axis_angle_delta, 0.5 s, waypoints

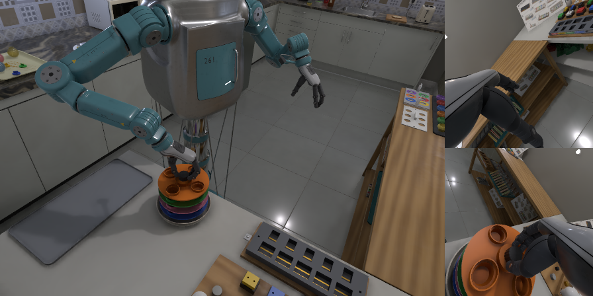R 311 -309 1000, -1 0 -100, 72 69 -1, 27, tips 15 25 124, 24 67 125, 6 67 125. L 360 282 1113, 0 0 -100, -100 0 0, 96, tips 15 12 123, 21 -106 124, 4 -106 125. Base. Camera 842 -706 1632, -54 58 -61, 69 72 8

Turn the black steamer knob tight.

right position: 0.0 0.0 -0.1; rotation: -0.01 0.00 -1.00 56.2; gripper: 1.2; thumb: 0.2 1.2 -0.2; index: -0.1 -0.5 -0.1; middle: 0.0 -0.3 -0.1
left position: 0.0 0.0 0.0
base: 0.0 0.0 0.0
